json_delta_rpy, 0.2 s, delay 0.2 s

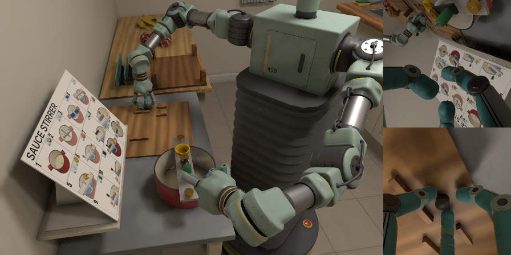R 243 -611 27, 0 0 -100, -97 23 0, 28, tips 0 -23 146, 18 11 146, -19 12 146. L 587 32 257, -28 -84 -47, 39 35 -85, 10, tips 0 0 147, 16 -10 108, -16 -10 108. Base. Camera 926 350 788, -57 -54 -62, -67 74 -3

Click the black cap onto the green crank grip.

{"right": {"position": {"x": 0.1, "y": 0.7, "z": 0.0}, "grip": 0.21}}
